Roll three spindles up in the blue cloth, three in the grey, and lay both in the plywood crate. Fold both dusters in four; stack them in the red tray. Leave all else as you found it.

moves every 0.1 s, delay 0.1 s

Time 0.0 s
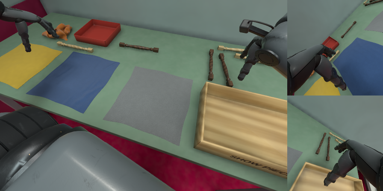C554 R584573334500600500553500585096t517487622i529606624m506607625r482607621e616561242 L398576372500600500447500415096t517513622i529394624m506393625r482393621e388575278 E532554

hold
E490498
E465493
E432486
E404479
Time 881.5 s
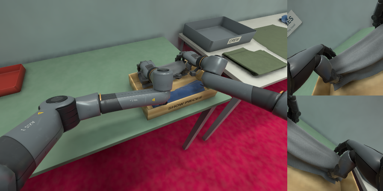C549 R553612405481588543466452581059t516510623i527586625m506585625r485579621e608567285 L505613385483588544534547418059t516493624i527417624m506417625r485424621e439582303 E500549

hold
hold
hold
hold
hold
hold
hold
R500499500
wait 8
R500500499 L500500500
R500502499 L500501499
R500503499500500499500 L501502499
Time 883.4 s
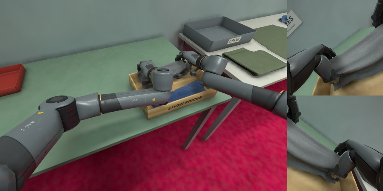C549 R553612405481588543466452581059t516510623i527586625m506585625r485579621e608567285 L505613385483588544534547418059t516493624i527417624m506417625r485424621e439582303 E500549

R500503498 L501503499500499501500
R500502498 L501503498
R501502497499500500500 L501502497499500500500
R501501497 L501502497
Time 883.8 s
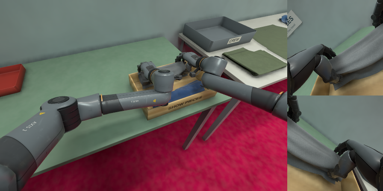C549 R553614404482588543466453581059t516510623i527586625m506585625r485579621e608568284 L505614384482589543534546418059t516493624i527417624m506417625r485424621e440582303 E500549

R501501496 L501501496
R502501496499500500500 L502501496499500499500
R502501496e503491499 L502501496
R501501496499500499500e502491501 L502500496499500500500
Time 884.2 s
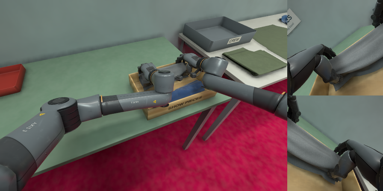C549 R554614403482589542466455582059t516510623i527586625m506585625r485579621e609567284 L506615383484590541534544417059t516493624i527417624m506417625r485424621e440583302 E500549

R501502496498500499500e502494499 L501501496499500500500
R501502496498500499500e501495501 L501501497498500499500
R501502497498499499500e501493501 L501502497498500499500
R501502498497499499500e500493502 L501503497498500499500
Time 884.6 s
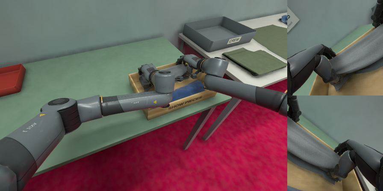C549 R555616401484591539465458584059t516510623i527586625m506585625r485579621e610564284 L506616381484591539535542416059t516493624i527417624m506417625r485424621e440584302 E500549

R501502497497500499500e500492502 L501503498497500499500
R501502497498500499500 L501503498497500499500
R501502498498500499500 L501502497498500499500
R501502498498500499500 L501502497498500499500
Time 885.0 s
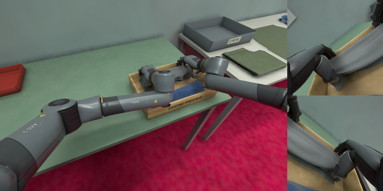C549 R555617400485592535464462585059t516510623i527586625m506585625r485579621e610561285 L507618380486593535535538414059t516493624i527417624m506417625r485424621e440584302 E500549

hold
R500501499499500500500 L500501499
L500500500500499499500
hold
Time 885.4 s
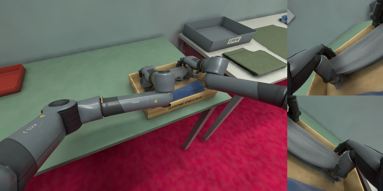C549 R555618399486593533464464586059t516510623i527586625m506585625r485579621e610559285 L507618380486593533536536414059t516493624i527417624m506417625r485424621e440585302 E500549

L500499500500500500500
hold
hold
hold
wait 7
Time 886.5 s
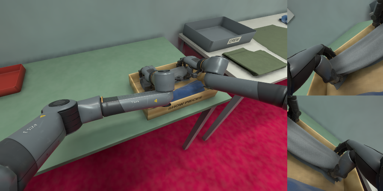C549 R555618399486593533464464586059t516510623i527586625m506585625r485579621e610558285 L507618380487594533536535414059t516493624i527417624m506417625r485424621e441585302 E500549

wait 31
R500500499500500500500 L500500499
R500500499499500499500 L500500499499500500500
R500500499498500499500 L500501499498500499500
R500501498498500499500 L501501498498500499500
R500502498497500499500 L501502497497500499500
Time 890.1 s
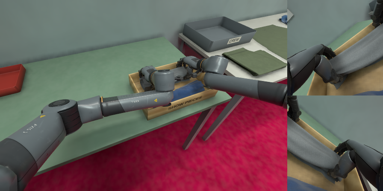C549 R555618399487594531464466587059t516510623i527586625m506585625r485579621e609557286 L507619379487594531536534413059t516493624i527417624m506417625r485424621e440585302 E500549

R500502498496500499500 L501502498497500498500
R500501498496500498500 L501502498497500498500
R500502497497500498500 L500502498497500498500
R500502498497500499500 L501502498496500498500
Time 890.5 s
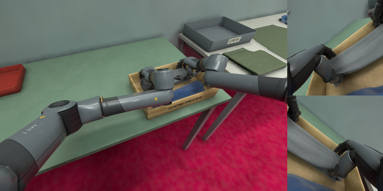C549 R556620398489596526463472589059t516510623i527586625m506585625r485579621e608553288 L508620378489596527537529411059t516493624i527417624m506417625r485424621e441585301 E500549

R501502498496500499500 L501502498496500499500
R500502498495499498500 L501503498496500499500e499498501
R500502498495500498500 L500503498496500498500
R500502499495500498500 L500502498496500497500
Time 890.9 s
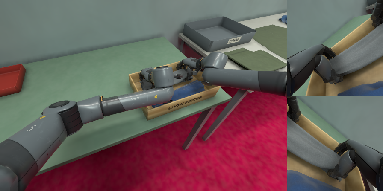C549 R556621397491598520462478590059t516510623i527586625m506585625r485579621e606548290 L508621377492598520537522410059t516493624i527417624m506417625r485424621e441585301 E500549

R501502499495500498500 L501502498495500498500
R501502499495500498500 L501502499495500498500
R501503498495500497500 L501503499495500498500
R500503499495500497500e491492507 L500503499495500498500
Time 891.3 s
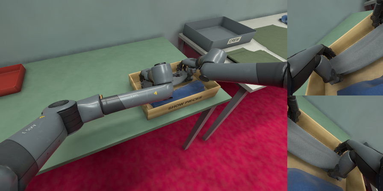C549 R556622396494599512462486591059t516510623i527586625m506585625r485579621e603543293 L508622376495599513538514408059t516493624i527417624m506417625r485424621e441585301 E500549

R500502500495500498500 L500503499495500498500
R500502499495500498500 L500503499495500498500
R500502499496500498500 L500502500496500498500
R500501500497500499500 L500501500497500498500
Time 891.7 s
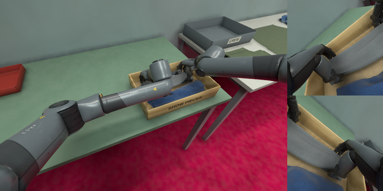C549 R557624396497600504461495592059t516510623i527586625m506585625r485579621e599541296 L509624376498600505538505408059t516493624i527417624m506417625r485424621e442585301 E500549

R500500500498500499500 L500501499
hold
hold
hold
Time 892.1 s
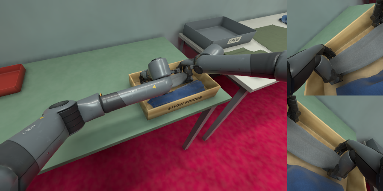C549 R557624396499600501461499592059t516510623i527586625m506585625r485579621e598541297 L509625376500600502538502408059t516493624i527417624m506417625r485424621e442586301 E500549

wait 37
R500500500
R500501500 L500500500
L500501500
R500501500
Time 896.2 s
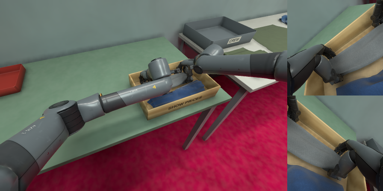C549 R557624396499600501461499592059t516510623i527586625m506585625r485579621e598541297 L509625376500600502538502408059t516493624i527417624m506417625r485424621e442586301 E500549

L500501500
R500501499 L500501500
L500501500
R499502500 L500502500
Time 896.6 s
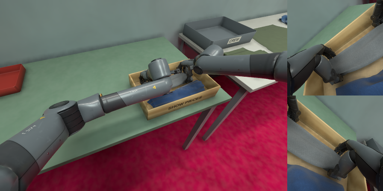C549 R557625395499600501462499592059t516510623i527586625m506585625r485579621e598541297 L509625376500600502538502408059t516493624i527417624m506417625r485424621e442586301 E500549

hold
R500499500 L500499500
L500499500
hold
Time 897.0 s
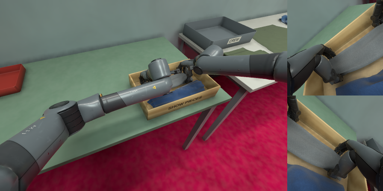C549 R557625396499600501461499592059t516510623i527586625m506585625r485579621e598541297 L509625376500600502538502408059t516493624i527417624m506417625r485424621e442586301 E500549

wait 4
Rt501512499m500495499 L500500500500500500500
Rt501507500i500496500m500498499r500503500 Lt501491500i500503501m500501500r500495500
Rt501498501i500502500m500504500r499509500 Lt501500500i500496501m500495500r499489500
Rt501492500i501506500m500507500r499512500 Lt501505500i501492500m500492500r499485500
Rt500491500i501506500m500507500r499510500 Lt501507500i501492500m500492500
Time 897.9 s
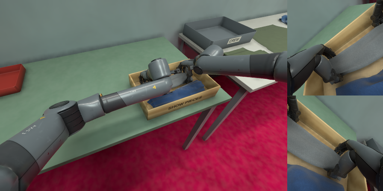C549 R557625396499600501461499592062t517508624i527587625m506587625r484585621e598541297 L509625376500600502538502408062t516492624i527414625m506414625r484416621e442586301 E500549

Rm500504500
Rt500498500m500501500 Li500498500m500498500
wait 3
Lt500499500
hold
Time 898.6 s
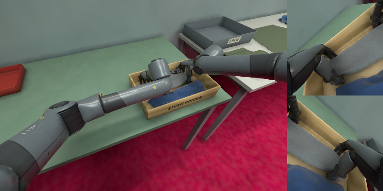C549 R557625396499600501461498592074t517501624i528592625m506592625r483592621e598541297 L509625376500600502538502408074t517499624i528408625m506408625r483408621e442586301 E500549

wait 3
R499497500 L500497499
R499494500 L500493499
R500490500 L500490500
R500488499 L500489500
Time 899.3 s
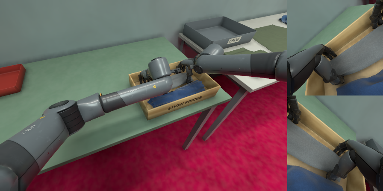C549 R557623396499600501461498592074t517501624i528592625m506592625r483592621e598541297 L509623376500600502538502408074t517499624i528408625m506408625r483408621e442585301 E500549

R500486500 L500487500
R500485500 L500484500
R500482500 L499481500
R500478500 L499478500
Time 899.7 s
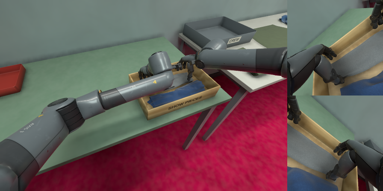C549 R557617395499600501461498592074t517501624i528592625m506592625r483592621e599538295 L509617376500600502538502408074t517499624i528408625m506408625r483408621e442584302 E500549

R500474500 L500474500
R500471499 L500471500
R500470500e501485495 L500470500e501486507
R500473500 L500473500
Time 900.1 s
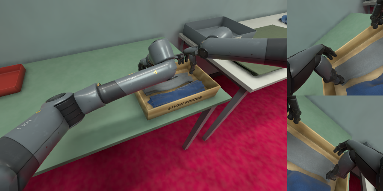C549 R557605395499600501462498592074t517501624i528592625m506592625r483592621e601534293 L509606376500600502538502408074t517498624i528408625m506408625r483408621e442580304 E500549

R499483500 L500483500
R500494500 L500494500
hold
hold
